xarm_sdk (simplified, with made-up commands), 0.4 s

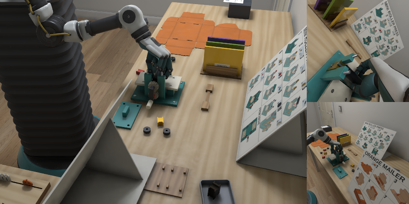R 517 -361 81, -8 -30 -95, 97 -26 0, 22, tips 14 28 124, 23 65 125, 6 65 126, -10 43 56, -22 42 51. Base. Camera 522 -1340 720, -2 79 -61, 100 1 -1
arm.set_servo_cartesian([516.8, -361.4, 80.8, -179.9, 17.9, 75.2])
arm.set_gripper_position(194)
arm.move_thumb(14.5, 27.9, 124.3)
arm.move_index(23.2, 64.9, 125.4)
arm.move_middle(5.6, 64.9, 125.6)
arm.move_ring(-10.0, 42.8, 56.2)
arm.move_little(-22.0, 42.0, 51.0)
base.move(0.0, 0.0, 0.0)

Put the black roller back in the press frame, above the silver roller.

arm.set_servo_cartesian([516.4, -361.7, 80.9, -179.9, 17.9, 75.2])
arm.set_gripper_position(259)
arm.move_thumb(14.7, 22.9, 124.4)
arm.move_index(23.6, 69.3, 125.3)
arm.move_middle(5.7, 69.3, 125.8)
arm.move_ring(-10.1, 43.0, 56.1)
arm.move_little(-21.6, 42.0, 50.9)
base.move(0.1, -0.2, 0.0)
